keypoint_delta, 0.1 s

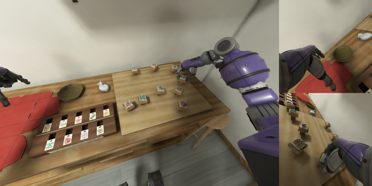R 263 371 430, 0 100 0, -87 0 49, 37, tips 15 21 124, 24 72 125, 6 73 125, -10 42 56. L -482 277 241, 1 100 0, 12 0 -99, 69, tips 15 11 123, 15 -101 125, 6 -44 75, -10 -40 66. Base. Head -16 50. Camera 1230, 0 77 64, 100 0 0

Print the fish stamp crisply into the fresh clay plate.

R494471500476501497503500484t502520495i499491498m500489497r500500500 L511496501532498519531499483t500487501i500513500m500500500r500500500
